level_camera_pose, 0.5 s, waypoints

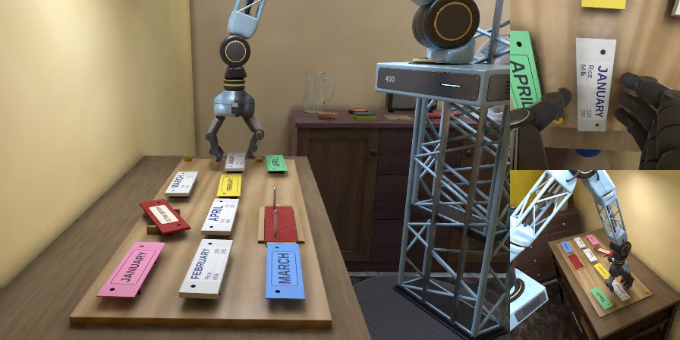R -59 301 1201, -1 100 0, -100 -1 -1, 67, tips 0 -46 176, 30 44 178, 0 44 178, -30 44 178. Base. Camera 367, 0 28 96, 100 0 0
R485575550499600500400499499067t500500500i500500500m500500500r500500500 B500500500

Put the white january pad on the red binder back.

R486580550499600500400499499067
